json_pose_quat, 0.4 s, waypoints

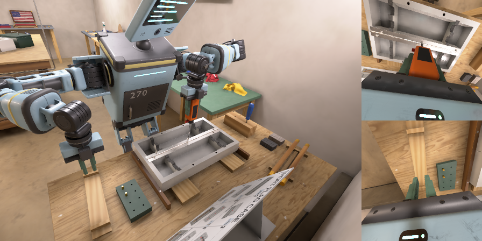R 411 -381 159, 1 0 -100, 0 100 0, 17. L 400 68 249, 0 0 -100, 0 100 0, 42. Base. Camera 918 -407 643, -66 53 -54, 59 80 6
{"right": {"position": [0.411, -0.381, 0.159], "rotation": [0.003, 0.000, 1.000, 0.001], "gripper": 0.017}, "left": {"position": [0.400, 0.068, 0.249], "rotation": [0.002, -0.001, 1.000, -0.002], "gripper": 0.042}, "base": [0.000, 0.000, 0.000]}

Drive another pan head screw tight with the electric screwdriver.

{"left": {"position": [0.398, 0.068, 0.244], "gripper": 0.032}}
